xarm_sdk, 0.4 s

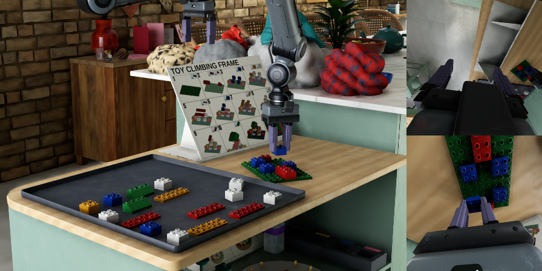R 435 -294 58, -1 0 -100, -87 48 1, 30. L 546 118 326, 0 0 -100, 0 -100 0, 94. Base. Camera -1076 -1389 540, 72 66 -24, 68 -74 0
right.set_servo_cartesian([435.0, -293.9, 58.4, 179.7, -0.1, -119.0])
right.set_gripper_position(276)
left.set_servo_cartesian([545.9, 118.2, 325.8, -179.9, 0.0, 0.0])
left.set_gripper_position(850)
base.move(0.0, 0.0, 0.0)

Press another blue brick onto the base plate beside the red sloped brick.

right.set_servo_cartesian([434.6, -294.1, 56.7, 179.8, -0.1, -119.0])
right.set_gripper_position(185)
left.set_servo_cartesian([545.9, 117.9, 325.8, -180.0, 0.0, 0.0])
base.move(0.0, -0.1, 0.0)
